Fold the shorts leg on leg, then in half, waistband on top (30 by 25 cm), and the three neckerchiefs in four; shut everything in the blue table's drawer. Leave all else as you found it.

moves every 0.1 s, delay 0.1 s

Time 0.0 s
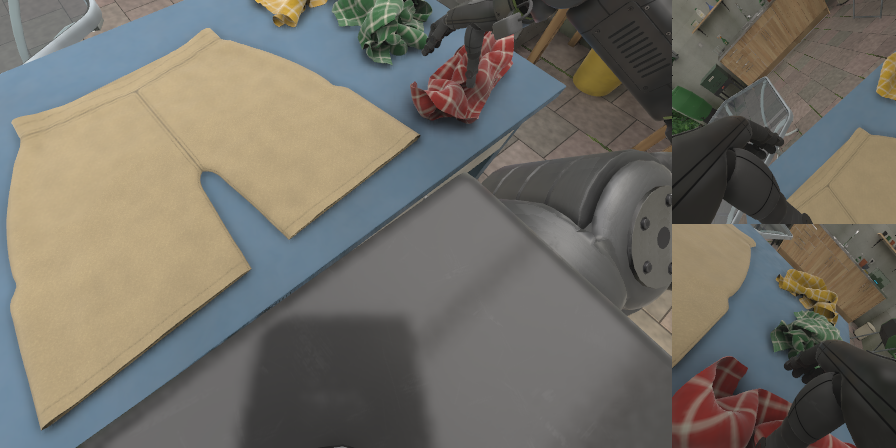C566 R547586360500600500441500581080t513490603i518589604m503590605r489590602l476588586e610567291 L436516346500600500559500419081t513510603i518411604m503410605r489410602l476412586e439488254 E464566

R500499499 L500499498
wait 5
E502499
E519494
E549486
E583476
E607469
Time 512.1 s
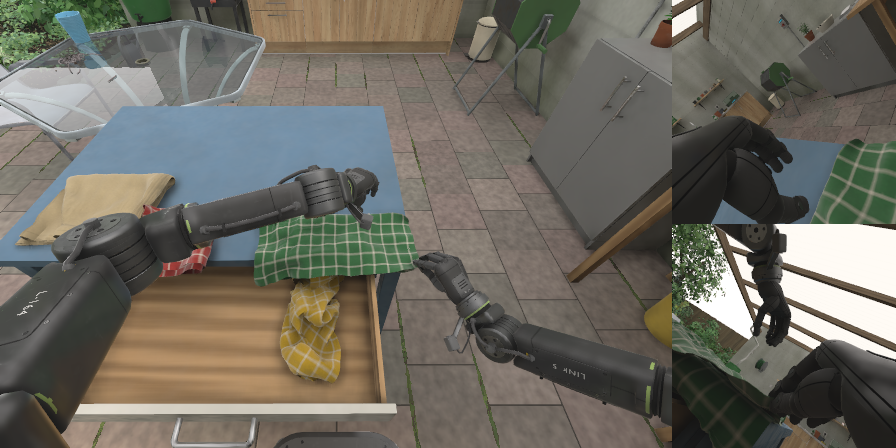C550 R546639337453550573473413542000t513538605i518544606m504538605r490539603l477540592e615593254 L512616361518594529450534421034t512484604i518437606m503438606r489437602l477435592e420583301 E500550

L453499475506495496500
L455501475506495496500
L455503474506496497500e458506467
L455504472506496497500e459503464
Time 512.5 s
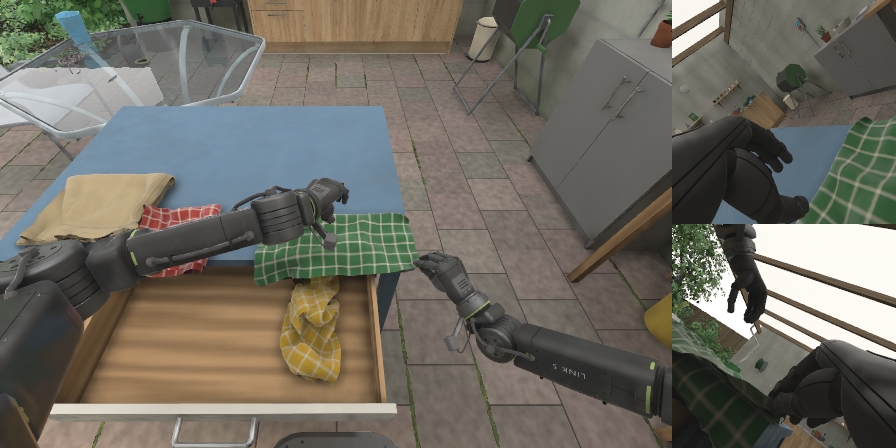C550 R546639337453550573473413542000t513538605i518544606m504538605r490539603l477540592e615593254 L497615354520591536456542420034t512484604i518437606m503438606r489437602l477435592e405586291 E500550

L455505471507496497500e460502461
L456505470507496497500
L457506470507497497500
L459507471506497497500
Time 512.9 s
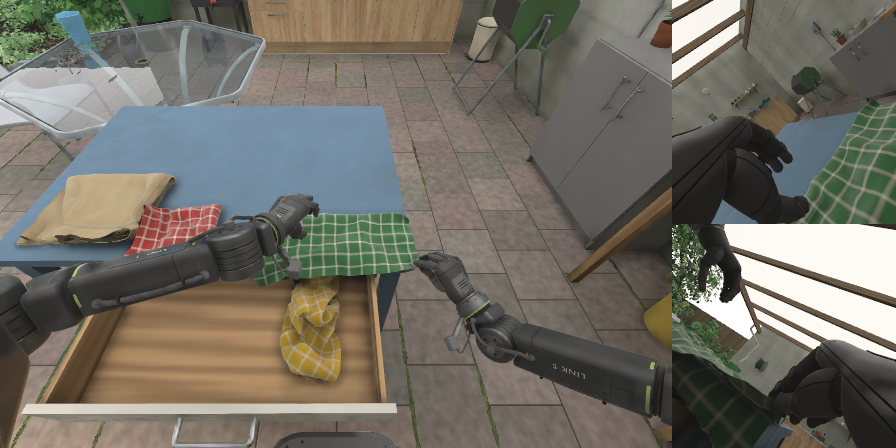C550 R546639337453550573473413542000t513538605i518544606m504538605r490539603l477540592e615593254 L483616345521587545461549422034t512484604i518437606m503438606r489437602l477435592e392586277 E500550

L461508472506497497500
L463508473506496497500
L466509474506496497500
L469509476506496497500
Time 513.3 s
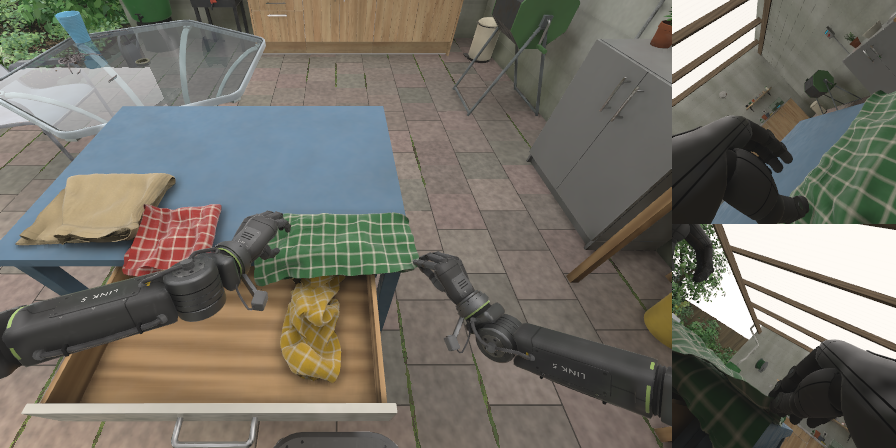C550 R546639337453550573473413542000t513538605i518544606m504538605r490539603l477540592e615593254 L470619336523583551466556424034t512484604i518437606m503438606r489437602l477435592e383585263 E500550

L472510478506497497500
L474512480506497498500
L477514481506498498500
L480518483506498498500e493494482
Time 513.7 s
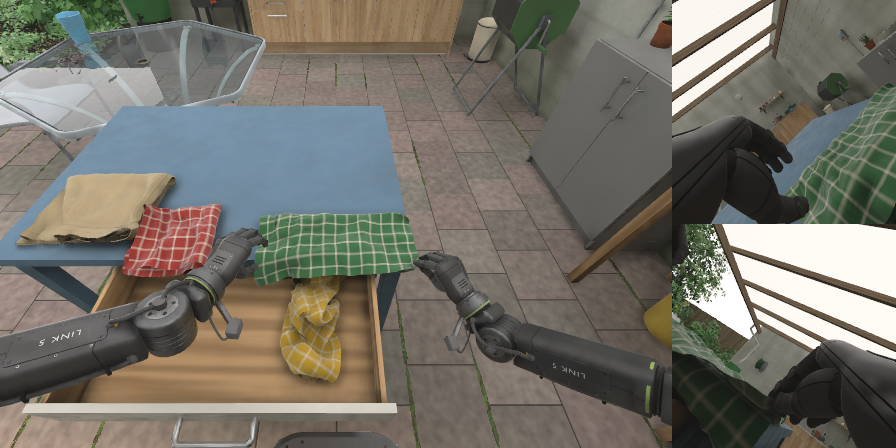C550 R546639337453550573473413542000t513538605i518544606m504538605r490539603l477540592e615593254 L460622329523578558471562427034t512484604i518437606m503438606r489437602l477435592e378582252 E500550

L482521485506498498500
L485524487505498498500
L487524487505499498500
L489522488504499498500
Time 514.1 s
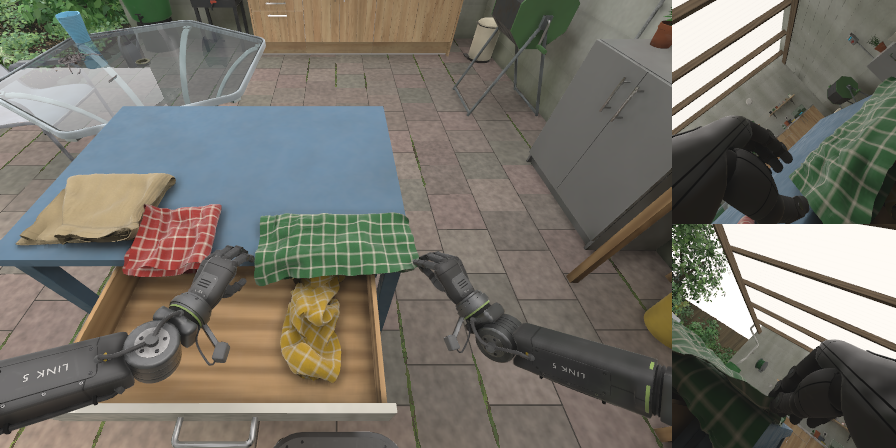C550 R546639337453550573473413542000t513538605i518544606m504538605r490539603l477540592e615593254 L454629325524574563474568431034t512484604i518437606m503438606r489437602l477435592e377582248 E500550

L490519490504499499500
L494513493
hold
hold
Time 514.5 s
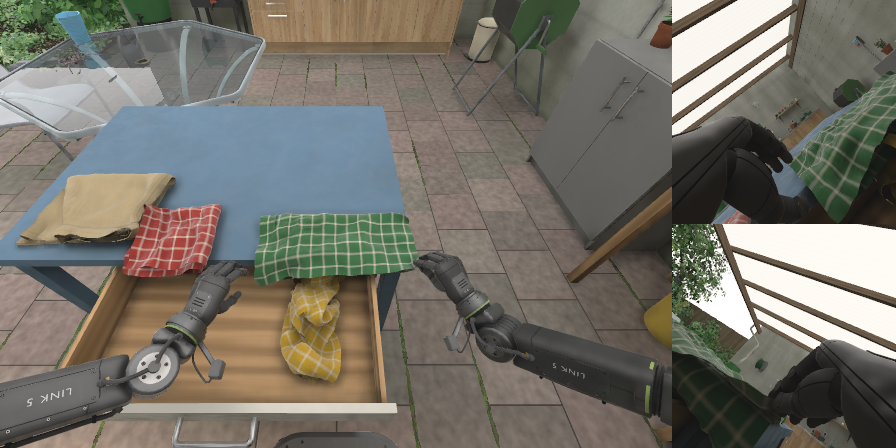C550 R546639337453550573473413542000t513538605i518544606m504538605r490539603l477540592e615593254 L451635322524571566476571434034t512484604i518437606m503438606r489437602l477435592e377584246 E500550

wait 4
L500499500
hold
hold
L502501501t500504500i500496499m500495499r500495500l500495500
L504503502501499500500t500510500i500490499m500489499r500490500l500490500
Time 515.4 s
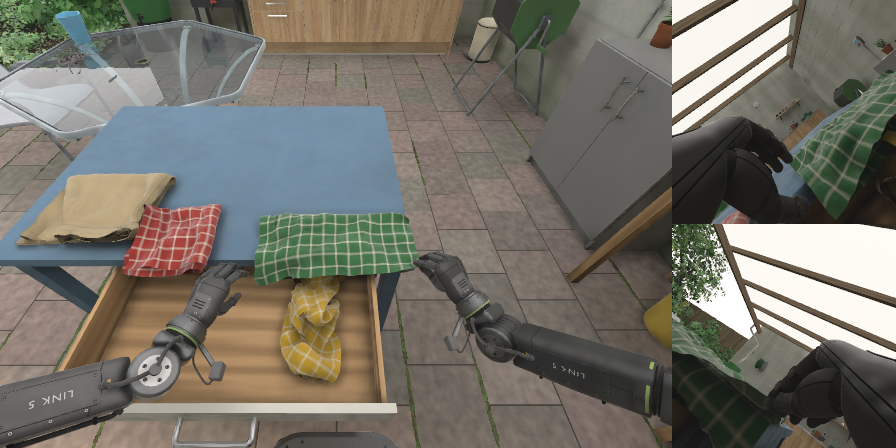C550 R546639337453550573473413542000t513538605i518544606m504538605r490539603l477540592e615593254 L451635322524571566476571434036t512485604i518436606m503437605r489436602l477434592e378584246 E500550

L505505503501498500500t500515500i500485500m500485500r500485500l501489499
L506507504501497499500t500517500i500483500m500483500r500485500l501489497
L507509505501497499500t500514500i500489500m500487500r500488500l500491496
L507511507501496500500i500493500r500492500l499493497
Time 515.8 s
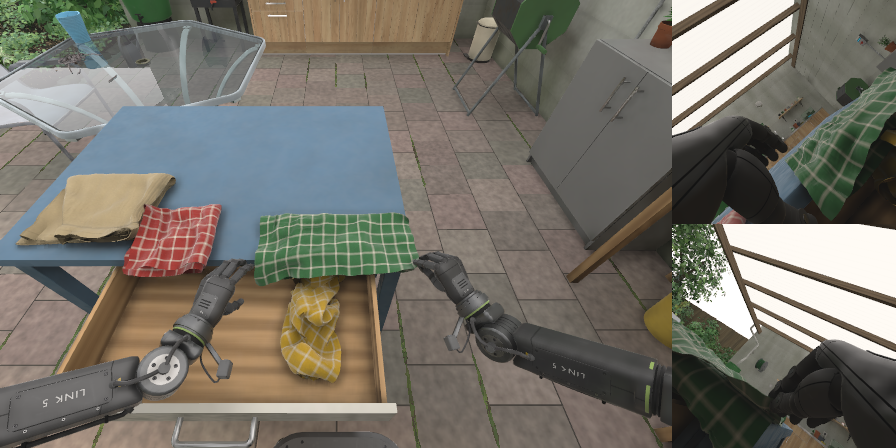C550 R546639337453550573473413542000t513538605i518544606m504538605r490539603l477540592e615593254 L453637324523570568478572434074t512504605i518417605m503417605r489418603l477420590e380588247 E500550

L507512508l499495498
L507512509500497500500
L507513509
L506514509500498500500
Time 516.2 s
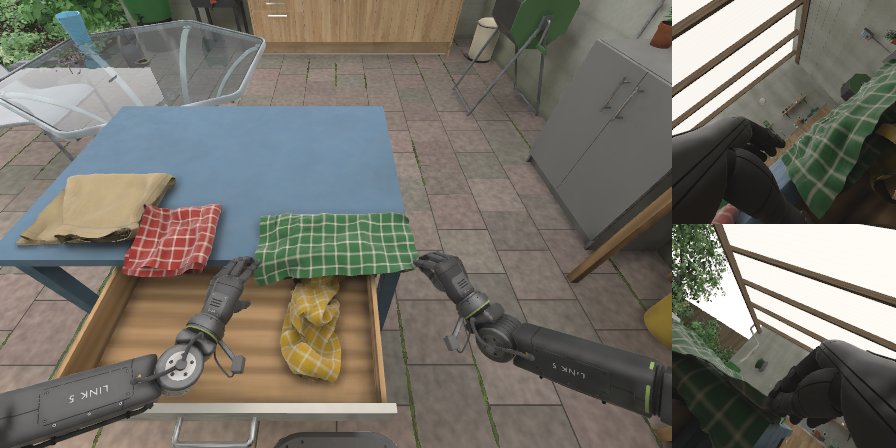C550 R546639337453550573473413542000t513538605i518544606m504538605r490539603l477540592e615593254 L456642327520570569480572433080t512507604i518414605m503415605r489414603l477416588e383594249 E500550

L506514510
L505514510
L504512509
L503511507
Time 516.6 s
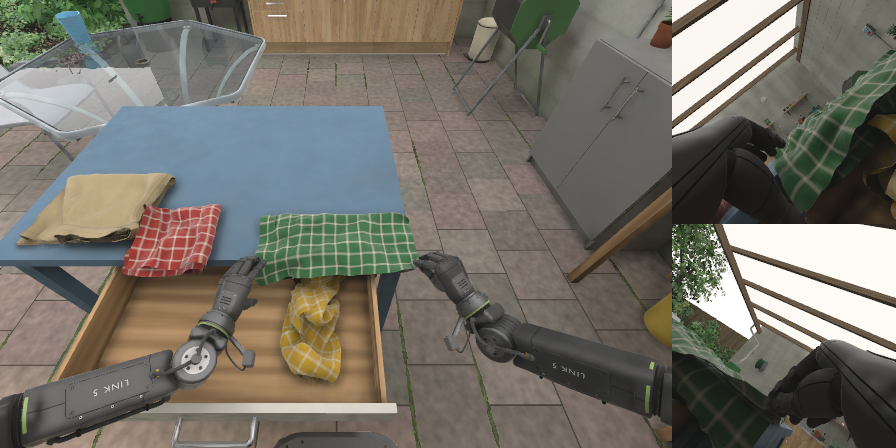C550 R546639337453550573473413542000t513538605i518544606m504538605r490539603l477540592e615593254 L457647331520570569481572433080t512507604i518414605m503415605r489414603l477416588e387598250 E500550

L502507504
hold
hold
hold
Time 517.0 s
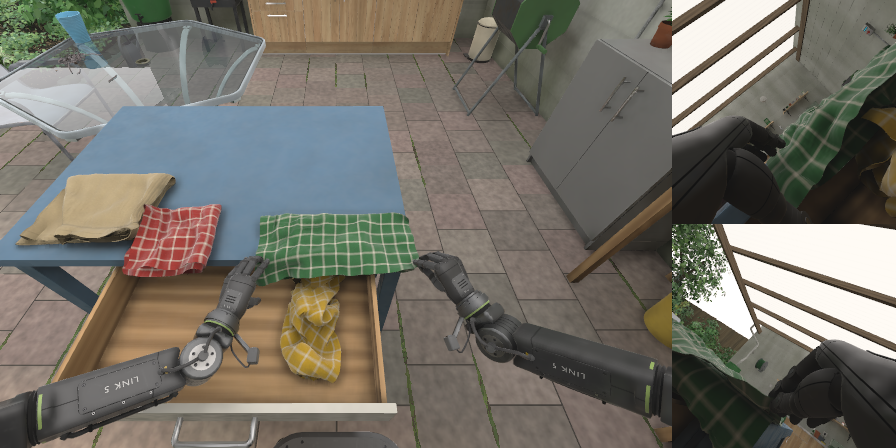C550 R546639337453550573473413542000t513538605i518544606m504538605r490539603l477540592e615593254 L458648332520570569481572433080t512507604i518414605m503415605r489414603l477416588e388600251 E500550

L500500502
L500500505
L501500509
L501500512
L502500513
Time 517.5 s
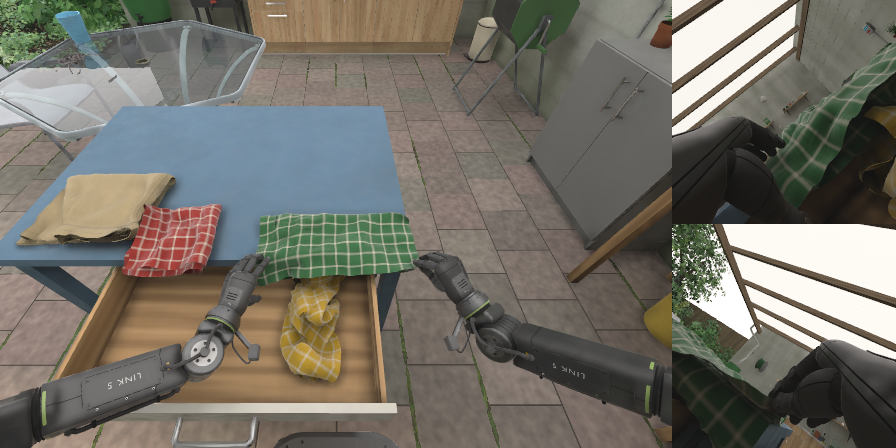C550 R546639337453550573473413542000t513538605i518544606m504538605r490539603l477540592e615593254 L458649334520570569481572433080t512507604i518414605m503415605r489414603l477416588e389600252 E500550

L501501514
L501501514
L501501514
L501500512e504501510
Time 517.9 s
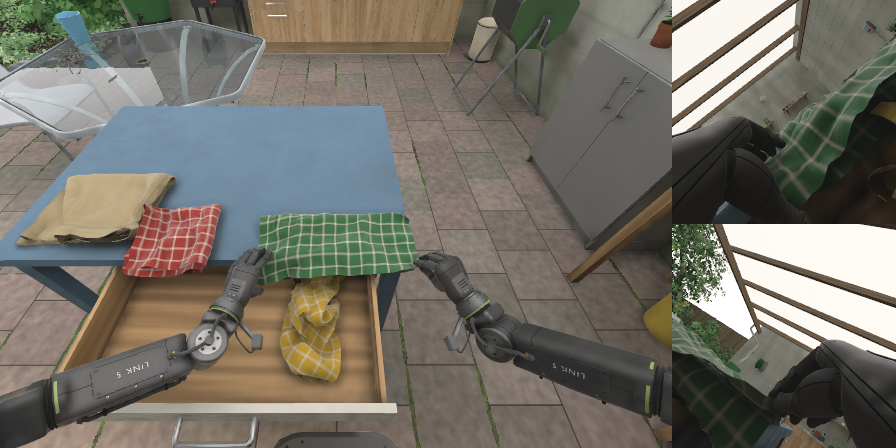C550 R546639337453550573473413542000t513538605i518544606m504538605r490539603l477540592e615593254 L459649339520570569481572433080t512507604i518414605m503415605r489414603l477416588e391602254 E500550

L501500510
hold
hold
L500499500
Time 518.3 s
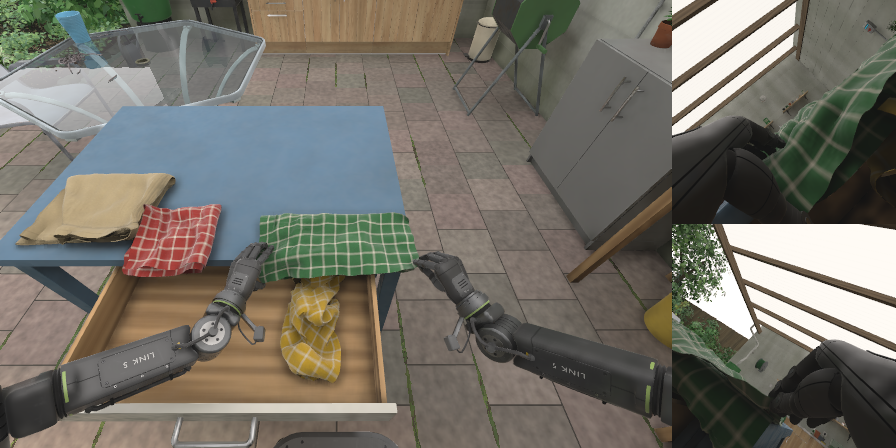C550 R546639337453550573473413542000t513538605i518544606m504538605r490539603l477540592e615593254 L459649342520570569481572433080t512507604i518414605m503415605r489414603l477416588e392602256 E500550

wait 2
L500498499t500494500i500504500m500506500r500504499l500505502
L499497499t500488500i500509500m500512500r500510500l500509504
L499496499t500488500i500510499m500512500r500511500l500511503
L499495499t500489499i500510499m500512500r500512500l500512501
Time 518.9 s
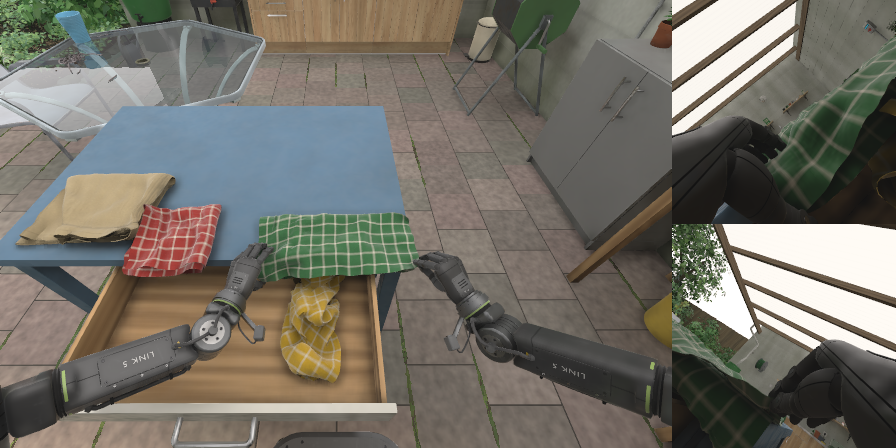C550 R546639337453550573473413542000t513538605i518544606m504538605r490539603l477540592e615593254 L459648342520570569481572433061t512496605i518423605m503423605r489423602l477425592e391601256 E500550

L499496498t500488500i500512500m500512500r500511500l500512500
L499496498t500488500i500513500m500512500r500512500l500504500
L499496497t500495500i500511500m500511500r500505500l500504500
L499497497t500497500i500505500m500505500r500505500l500502500
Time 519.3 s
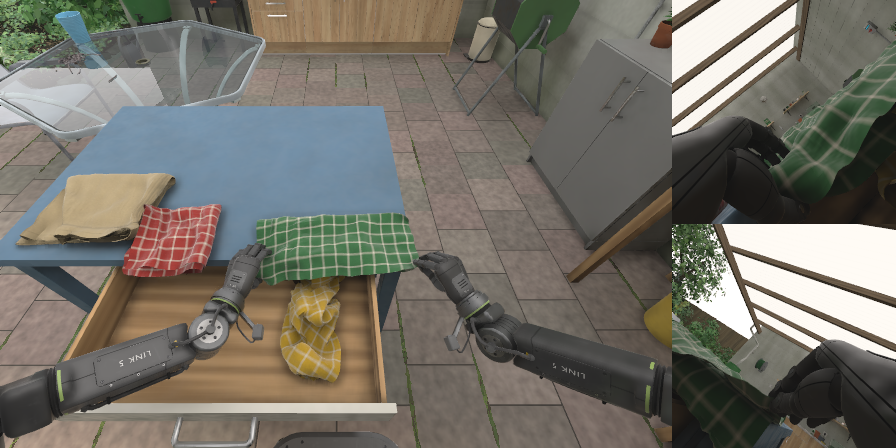C550 R546639337453550573473413542000t513538605i518544606m504538605r490539603l477540592e615593254 L459647342520569569481572433038t512484604i518434605m503433606r489435603l477435592e390601256 E500550

L499498497t500498500i499505500m500506500r500504500
L499497497i499502500m500502500r500505500l500502500
L499497497t501492499i500505499m501504499r500504500l500503500
L499496497t501486497i500508498m501506498r500504500l500504500
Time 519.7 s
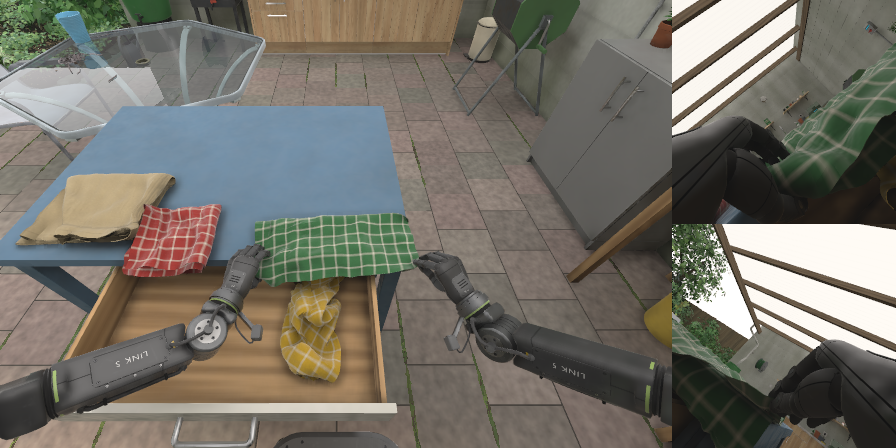C550 R546639337453550573473413542000t513538605i518544606m504538605r490539603l477540592e615593254 L458646341520570569481572433032t512481604i517437605m503436606r489440603l477438592e390600256 E500550

L499496496t501486497i500509499
L499496496t501492498m500504499r500503500l500503500
L499497496t500499500m500503500r500504500l500503500
L499497496t500503501i500501500l500503500
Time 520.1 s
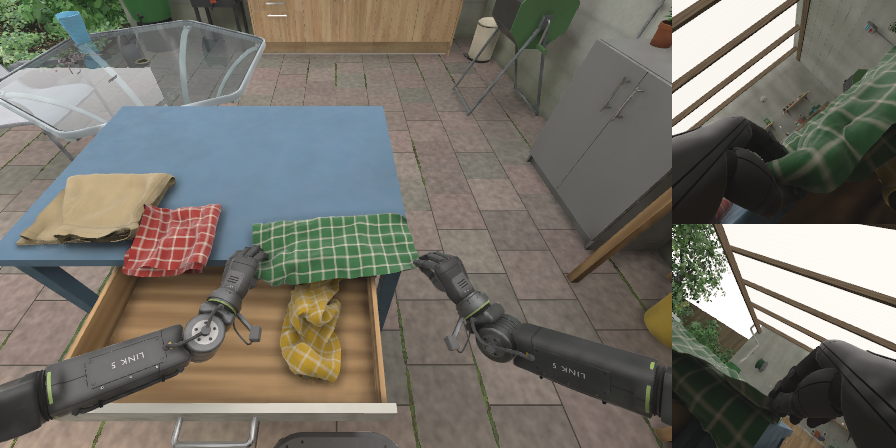C550 R546639337453550573473413542000t513538605i518544606m504538605r490539603l477540592e615593254 L458645340520570569481572433013t514469602i518445605m504442604r489444603l477442592e389599255 E500550

L499497496t499504502m500501501r500503500l500503500
L499496495t500504502r500502500l500503500
L499496495t500503501r500502500
L499497495m500501500r500502500l500502500
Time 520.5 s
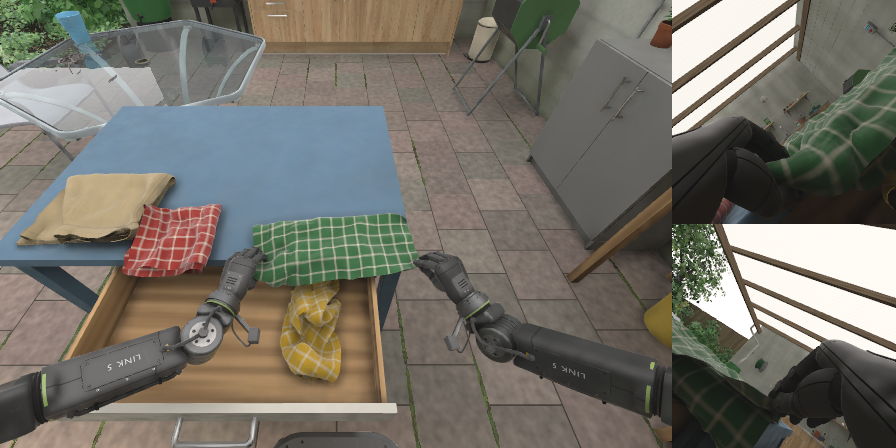C550 R546639337453550573473413542000t513538605i518544606m504538605r490539603l477540592e615593254 L458644339520570569481572433017t513474604i517445605m504443605r489447603l477446592e388598254 E500550

hold
L500499498t500501500
hold
Lt500501500
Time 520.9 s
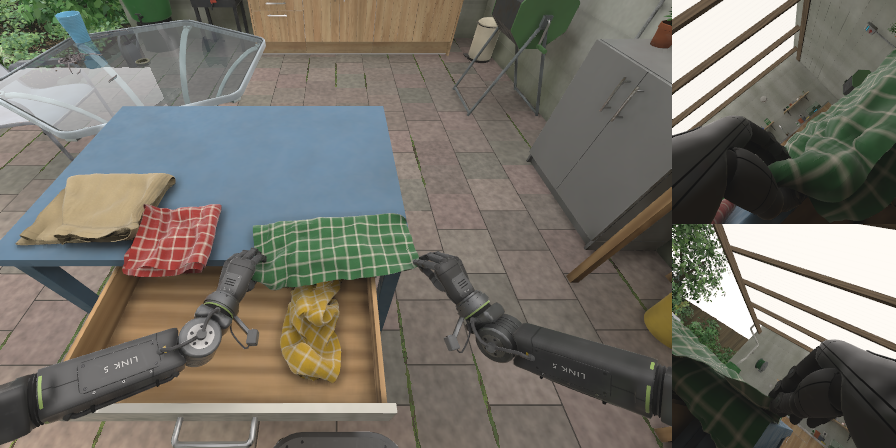C550 R546639337453550573473413542000t513538605i518544606m504538605r490539603l477540592e615593254 L458643338520570569481572433018t513475604i518445605m504444605r489449603l477447592e388598254 E500550

hold
hold
Lt500501500
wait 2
L500496499
L500493498t500503501i500497501m500498501r500496500l500496500
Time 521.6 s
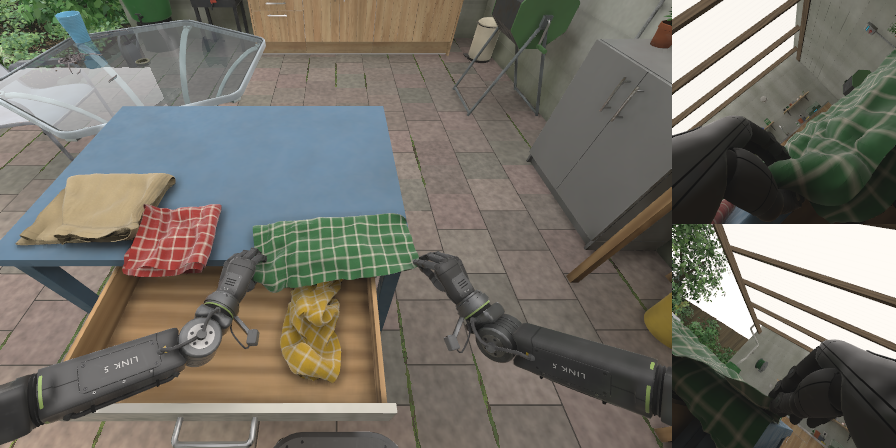C550 R546639337453550573473413542000t513538605i518544606m504538605r490539603l477540592e615593254 L458643338520570569481572433019t513476604i517445605m504444605r489449603l477447592e388598254 E500550

L500492497t500505501i500495501m500496501r500491500l500491500
L500493496t500506500i500494500m500495500r500491500l500491500
L500495494i500496500r500493500l500493500
L499497492
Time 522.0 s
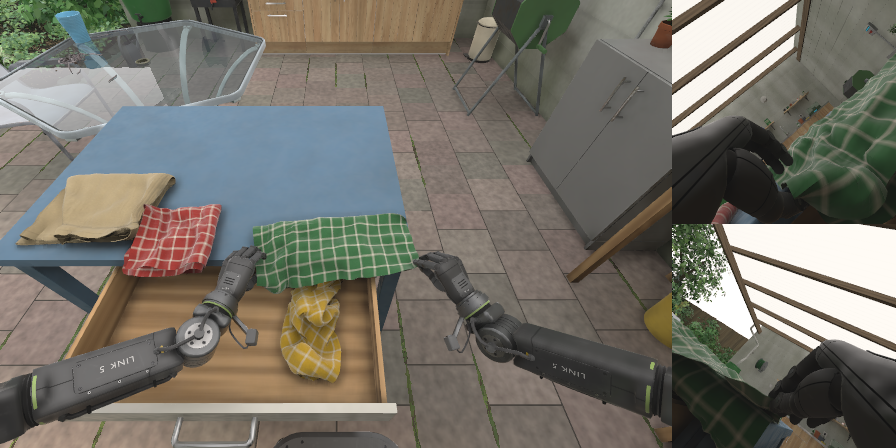C550 R546639337453550573473413542000t513538605i518544606m504538605r490539603l477540592e615593254 L458641337520570569481572433030t513482604i518439605m504439605r489439603l477438592e387597254 E500550

L499499490t500501500
L499500489
L500500487
L500500486
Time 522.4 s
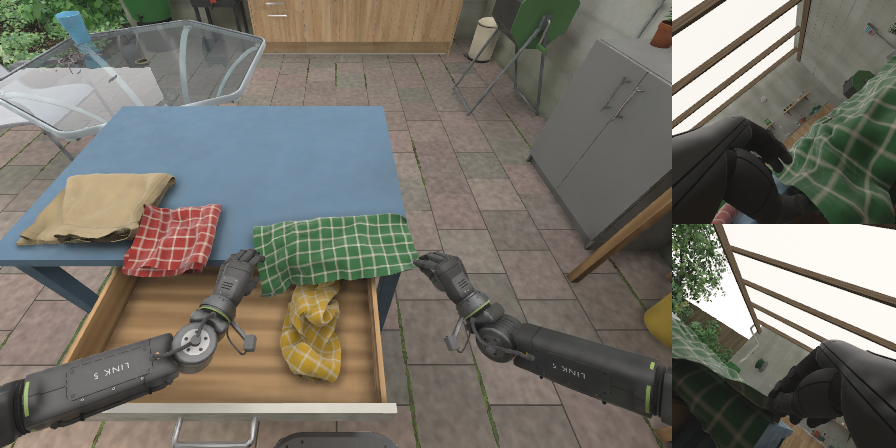C550 R546639337453550573473413542000t513538605i518544606m504538605r490539603l477540592e615593254 L458641334519570569481572433032t512483604i518438605m504439605r489438603l477436592e386596252 E500550

L500500485
L500501485
L500500486
L500501487
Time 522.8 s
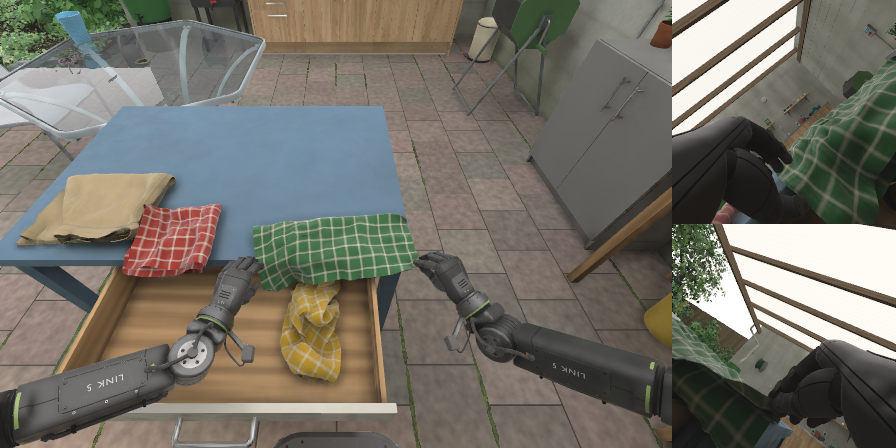C550 R546639337453550573473413542000t513538605i518544606m504538605r490539603l477540592e615593254 L458641329520570569481572433032t512483604i518438605m504439605r489438603l477436592e385596250 E500550

L499500491
hold
hold
L500500499
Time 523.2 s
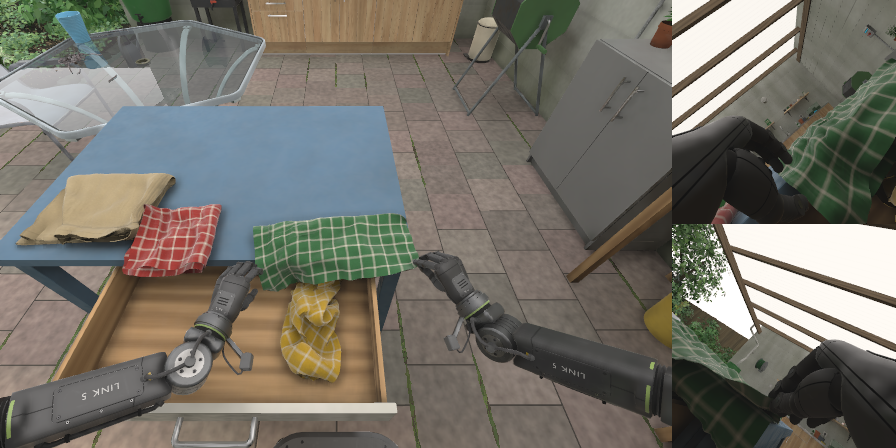C550 R546639337453550573473413542000t513538605i518544606m504538605r490539603l477540592e615593254 L457641327519570569481572433032t512483604i518438605m504439605r489438603l477436592e384595249 E500550

hold
hold
hold
R500494501 L497496498500500498500t500502500i500498500m500498500r500498500l500498500
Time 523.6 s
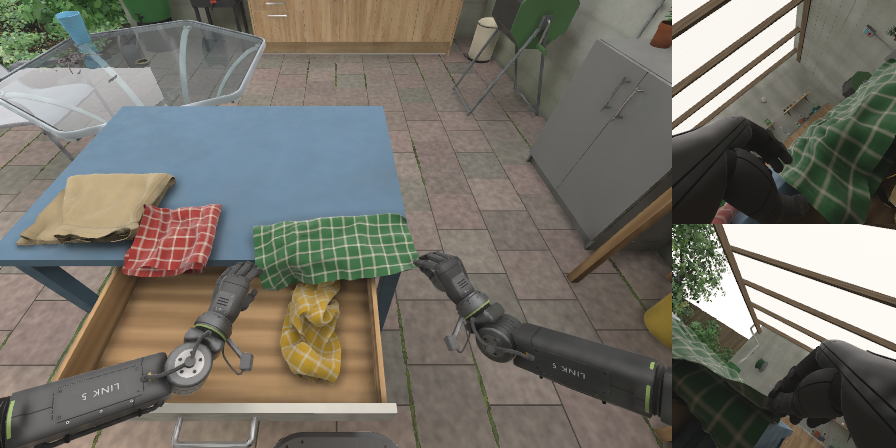C550 R546639337453550573473413542000t513538605i518544606m504538605r490539603l477540592e615593254 L457641327520570569481572433032t512483604i518438605m504439605r489438603l477436592e384595249 E500550

R499489503499501499500 L494493497499500497500
R499484504499502499500 L490490496498500495500
R498481505498502499500 L488489495497500495500
R498478505499502499500 L487488495496500494500
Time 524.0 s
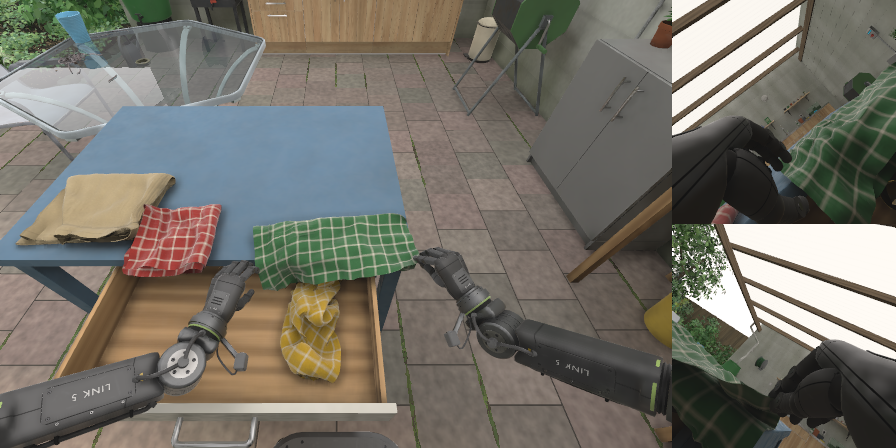C550 R546635339455551573473414543000t513538605i518544606m504538605r490539603l477540592e616591254 L455639326523570568484571432036t512485604i518436605m504437605r489436603l477434592e382592248 E500550

R497476506498502499500 L487487496496500494500
R497474507499503499500 L486486497496500493500
R497473508498503499500 L486485497496500493500
R496471509498503499500 L486484498496500492500
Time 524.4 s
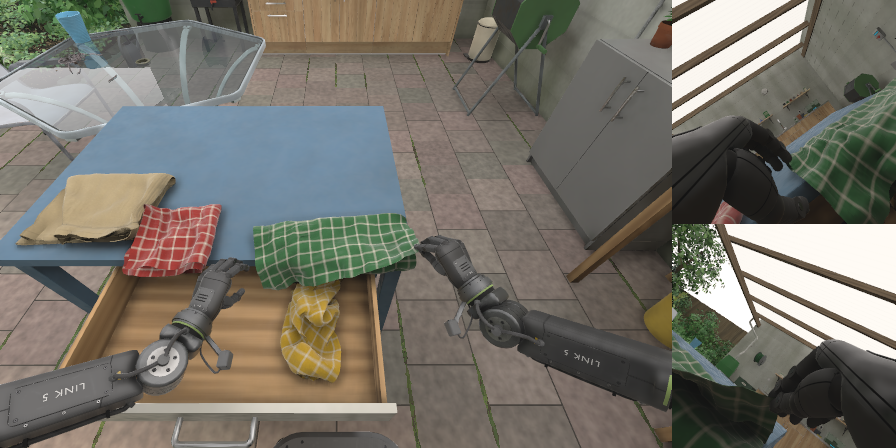C550 R545627341457553573473415546000t513538605i518544606m504538605r490539603l477540592e618588254 L451635325528572564489569428036t512485604i518436605m504437605r489436603l477434592e378585246 E500550

R495469509498503499500 L487484498495500492500
R495468508499504499500 L489484499495501491500
R494466508499504499500 L491484499495501491500
R493466508499504500500 L493484500494500490500
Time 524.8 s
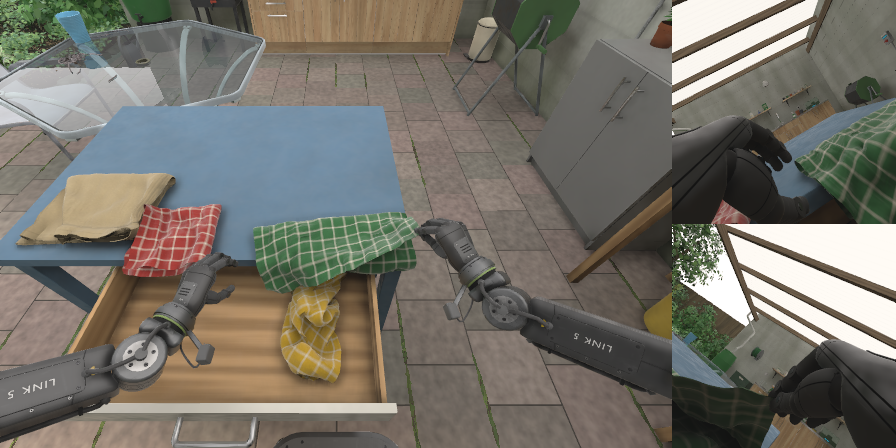C550 R544617344461555574474417549000t513538605i518544606m504538605r490539603l477540592e619586254 L447629325536572560495565424036t512485604i518436605m504437605r489436603l477434592e375578245 E500550

R492465509500504500500 L495484501494500490500
R491465510500504500500 L497484502493500489500
R489464510500504500500 L498484504493500488500
R488464510500504500500 L500483507492500487500
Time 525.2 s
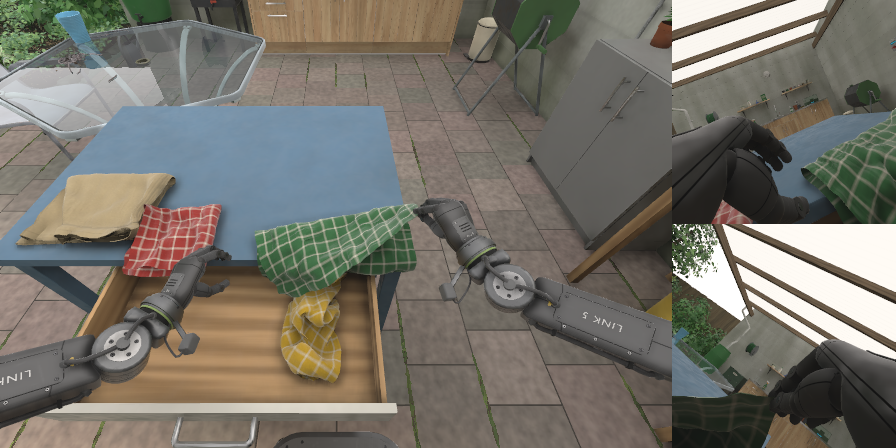C550 R541606348465556575476417550000t513538605i518544606m504538605r490539603l477540592e619584257 L446624326544572554503559419036t512485604i518436605m504437605r489436603l477434592e373572244 E500550

R488463510500505500500 L501483510492500486500
R487463509500505500500e496490521 L501483513492500486500
R487462509500505500500 L501484515492500486500
R487462509500505500500 L501485516492500486500
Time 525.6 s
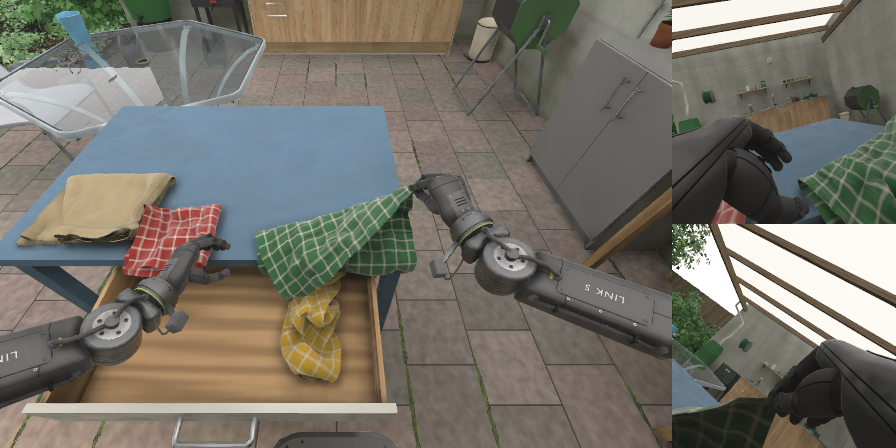C550 R537594352469556577479417552000t513539605i518544606m504538605r490539603l477540592e618581264 L447619329556569547512550414036t512485604i518436605m504437605r489436603l477434592e373570245 E500550

R486461508500504500500 L502486517492500486500
R486461508500505500500 L502488517492500486500
R486461507501504500500 L503490516492501487500
R487461506501504500500 L503493515492501487500
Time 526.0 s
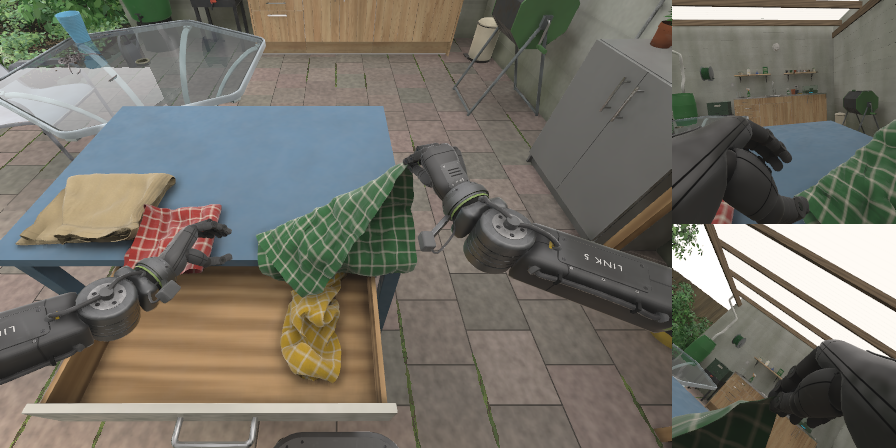C550 R533581355473556578482417553000t513539605i518544606m504538605r490539603l477540592e615579271 L448615335566563540518538410036t512485604i518436605m504437605r489436603l477434592e373571247 E500550

R488462505501504500500 L504495514492500487500
R488462505501504500500e489486524 L505497513493500488500
R488463504501503500500e488486523 L508498513493500488500
R488463504501503500500e487486523 L509499512493500489500
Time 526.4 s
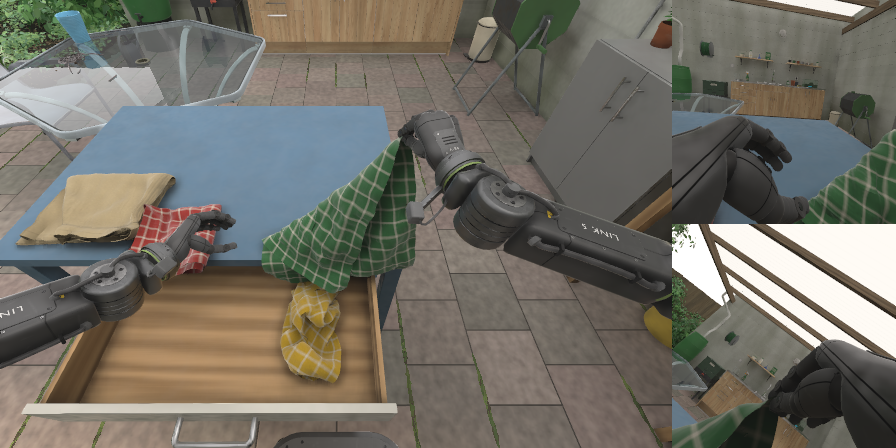C550 R528569357477555580484417553000t513539605i518544606m504538605r490539603l477540592e612575279 L450614340575556535523527407036t512485604i518436605m504437605r489436603l477434592e374573250 E500550

R489464504501503501500e487488521 L511498512493500489500
R489465504 L512498511494500490500
R490466503501502501500 L513499510494500490500
R490467502501502500500 L514499510494500490500
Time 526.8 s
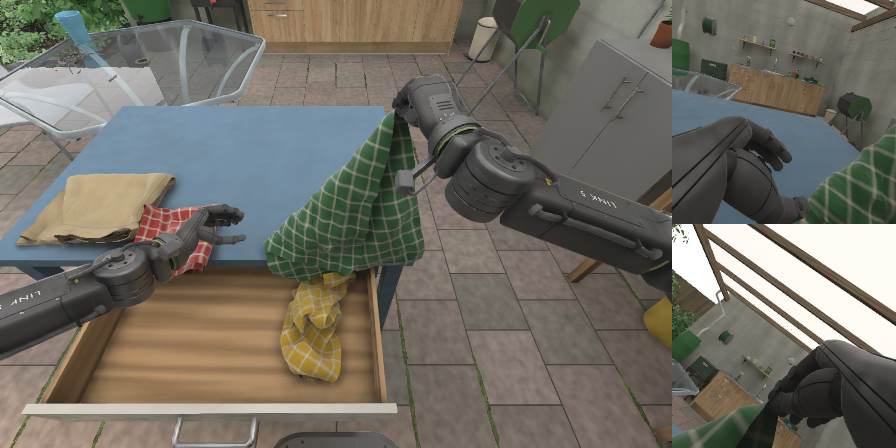C550 R525557359478555581486416553000t513539605i518544606m504538605r490539603l477540592e607571286 L453613344582549530525517405036t512485604i518436605m504437605r489436603l477434592e376576254 E500550

R490468502502503500500 L515499509494500491500
R491470502 L514499509495500491500
R491472501501502500500 L514500508495500492500
R492474501501502500500e487486514 L513500508496500492500
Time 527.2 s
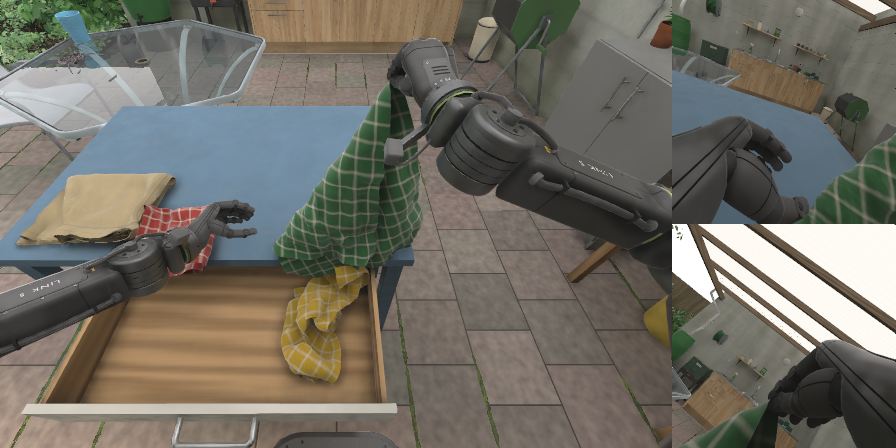C550 R522547360481553582487415552000t513539605i518544606m504538605r490539603l477540592e603567291 L458613347587542527526508404036t512485604i518436605m504437605r489436603l477434592e379579258 E500550

R493476500e489485512 L513499507496500493500
R494478500501502500500 L512499506496500494500
R495481500 L510500505497500495500
R496486499 L506499503498500497500
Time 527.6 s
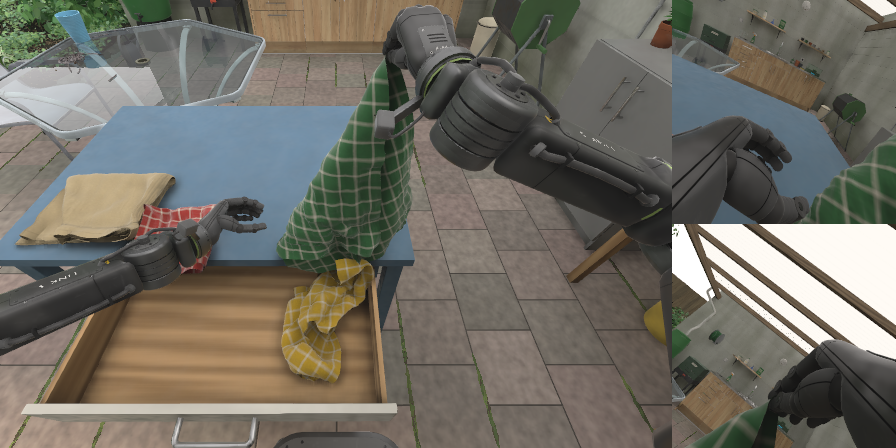C550 R519540360482553583488415552000t513539605i518544606m504538605r490539603l477540592e599562295 L462613349590536525527501404036t512485604i518436605m504437605r489436603l477434592e381581262 E500550

L504500501
hold
hold
hold
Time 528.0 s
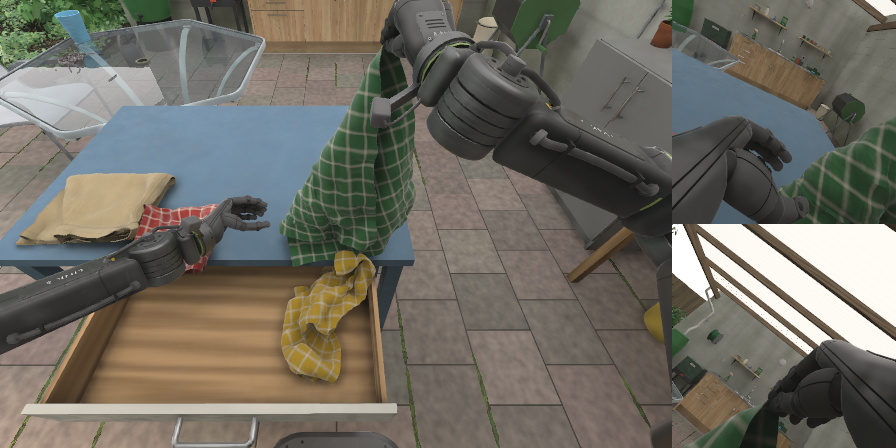C550 R519538360483553583489415552000t513539605i518544606m504538605r490539603l477540592e599561296 L463613350590535525527500404036t512485604i518436605m504437605r489436603l477434592e381581263 E500550

hold
hold
R502500499
hold
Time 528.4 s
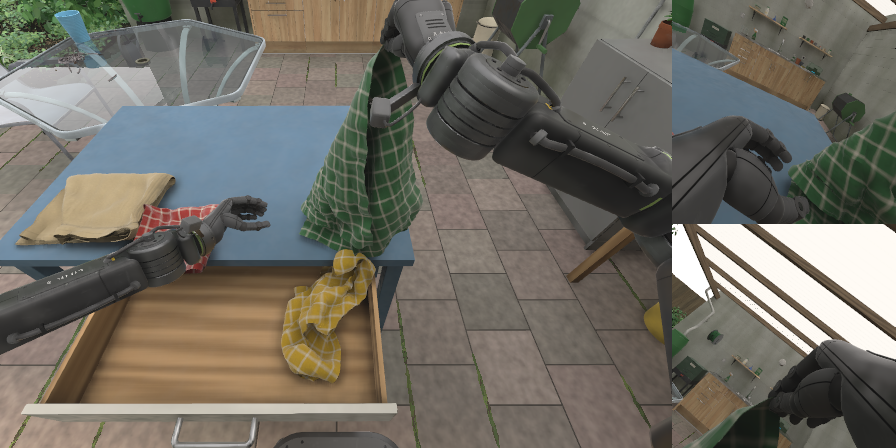C550 R519538360483553583489415552000t513539605i518544606m504538605r490539603l477540592e599561296 L463613350590535525527500404036t512485604i518436605m504437605r489436603l477434592e381581263 E500550

hold
R502499499
hold
hold
